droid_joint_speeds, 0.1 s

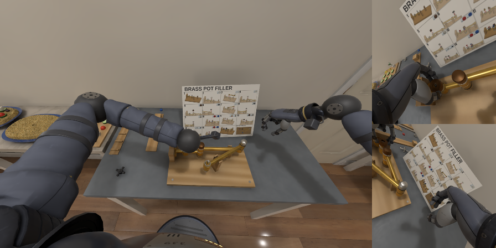R joints 55 65 -49 101 88 -65 -16, 540 -300 182, 0 0 -100, 71 70 0, 22, tips 15 29 124, 23 66 126, 7 65 125, -10 40 66, -22 39 60. L joints 84 24 -104 122 45 -99 122, 448 66 103, 0 0 -100, -92 -38 0, 32, tips 15 -24 124, 24 -71 125, 6 -71 125, -10 -43 56, -22 -42 51. Torso joints 759. Base. Camera 129 13 610, 67 11 -73, 16 -99 0

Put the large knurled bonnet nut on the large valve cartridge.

[0.00, 0.00, 0.00, 0.01, 0.00, 0.00, 0.00, 0.77, 0.000, 0.000, 0.000, 0.000, 0.000, 0.000, 0.000, 0.000, 0.000, 0.000, 0.000, 0.000, 0.000, 0.000, 0.000, -0.07, 0.01, -0.06, -0.02, -0.10, 0.04, 0.02, 0.82, 0.000, 0.000, 0.000, 0.000, 0.000, 0.000, 0.000, 0.000, 0.000, 0.000, 0.000, 0.000, 0.000, 0.000, 0.000, 0.000, 0.000, 0.000, 0.00]
